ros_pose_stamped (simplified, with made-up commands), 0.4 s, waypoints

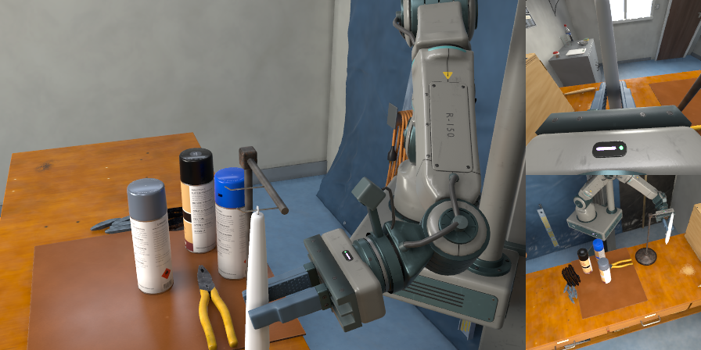R 106 674 1175, 73 64 -24, 66 -75 0, 22. Camera -126 1104 1575, 42 -79 -45, -89 -46 0
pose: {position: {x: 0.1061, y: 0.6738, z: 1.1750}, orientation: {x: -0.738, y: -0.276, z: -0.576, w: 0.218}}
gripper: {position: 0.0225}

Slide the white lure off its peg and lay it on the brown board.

pose: {position: {x: 0.1153, y: 0.6834, z: 1.1760}, orientation: {x: -0.728, y: -0.301, z: -0.569, w: 0.236}}
gripper: {position: 0.0000}
